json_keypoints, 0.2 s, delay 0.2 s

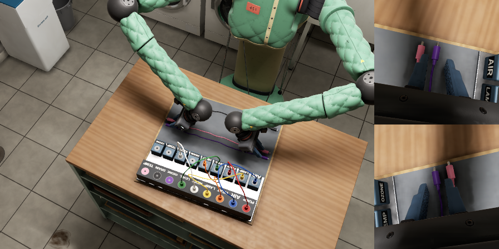R 722 -207 60, 0 -60 -80, -100 0 0, 27. L 724 187 58, 0 60 -80, 100 0 0, 27. Base. Camera 1513 183 1541, -47 -19 -86, -37 93 -1
{"right": {"points": [722.2, -135.1, 155.7, 746.0, -207.0, 59.7, 698.8, -206.9, 59.6]}, "left": {"points": [724.2, 115.1, 154.7, 747.6, 186.7, 58.4, 700.4, 186.6, 58.4]}, "base": [0.0, 0.0, 0.000]}

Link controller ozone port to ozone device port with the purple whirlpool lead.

{"right": {"points": [722.3, -135.1, 153.4, 746.1, -206.8, 57.2, 698.9, -206.7, 57.1]}, "left": {"points": [723.6, 114.9, 152.8, 747.1, 186.4, 56.4, 699.9, 186.3, 56.4]}}
